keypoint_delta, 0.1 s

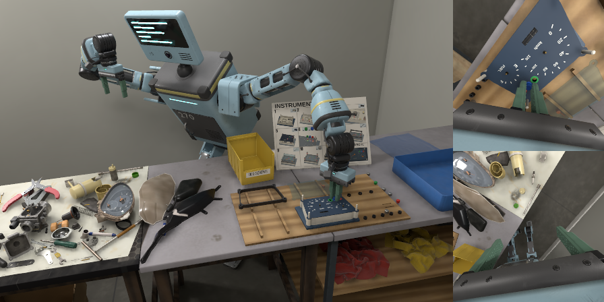R -505 417 1419, 0 100 0, -81 0 59, 110. L 338 729 1013, 0 100 0, -63 0 78, 11. Base. Camera 792, -3 46 89, 100 7 0

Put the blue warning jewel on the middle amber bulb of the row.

L500500500493499508507499491
